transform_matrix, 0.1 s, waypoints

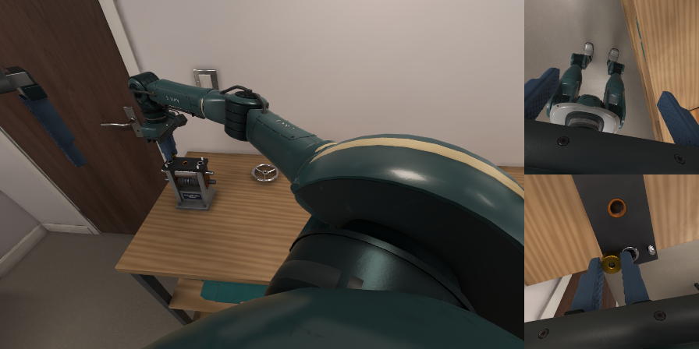R 629 -327 195, 0 0 -100, -45 89 0, 21. L 351 -32 445, 0 0 -100, 0 -100 0, 110. Base. Head -54 41. Camera 78 -68 572, 44 -61 -66, -81 -58 0
right matrix: -0.894 -0.449 0.003 0.629 -0.449 0.894 -0.003 -0.327 -0.001 -0.004 -1.000 0.195; gripper: 0.021
left matrix: 1.000 0.000 0.000 0.351 0.000 -1.000 -0.001 -0.032 0.000 0.001 -1.000 0.445; gripper: 0.110
base: 0.000 0.000 0.000
head: -0.947 0.722

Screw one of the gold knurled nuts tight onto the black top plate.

right matrix: -0.890 -0.455 0.003 0.629 -0.455 0.890 -0.003 -0.327 -0.001 -0.004 -1.000 0.195; gripper: 0.031
left matrix: 1.000 0.001 0.000 0.351 0.001 -1.000 -0.001 -0.032 0.000 0.001 -1.000 0.444
head: -0.935 0.713
